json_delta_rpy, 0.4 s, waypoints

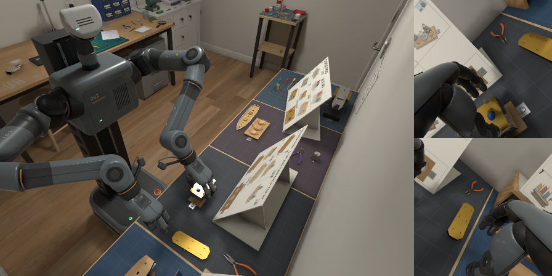R 582 -232 925, 1 -1 -100, 100 3 1, 60, tips 17 9 124, 27 85 125, 6 85 125, -13 40 66. L 610 -28 882, -1 8 -100, -100 -1 1, 61, tips 17 -8 124, 27 -85 124, 6 -85 125, -13 -40 67. Base. Camera 917 -446 1658, -40 59 -70, 81 59 3

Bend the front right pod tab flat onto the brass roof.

{"right": {"position": {"x": 0.5, "y": -0.1, "z": -0.1}, "thumb": {"thumb_x": 0.1, "thumb_y": -0.2, "thumb_z": 0.0}, "index": {"index_x": -0.5, "index_y": 0.2, "index_z": 0.0}, "middle": {"middle_x": 0.0, "middle_y": -1.2, "middle_z": 0.8}, "ring": {"ring_x": -0.2, "ring_y": 0.1, "ring_z": -0.3}}, "left": {"position": {"x": 11.1, "y": 0.3, "z": -6.8}, "rotation": {"roll": 0.0, "pitch": 0.1, "yaw": 0.5}, "grip": 0.51, "thumb": {"thumb_x": -0.2, "thumb_y": -1.5, "thumb_z": 0.1}, "index": {"index_x": 0.2, "index_y": 0.1, "index_z": 0.0}, "middle": {"middle_x": 0.0, "middle_y": 0.0, "middle_z": 0.1}, "ring": {"ring_x": -0.2, "ring_y": -0.7, "ring_z": -0.2}}}
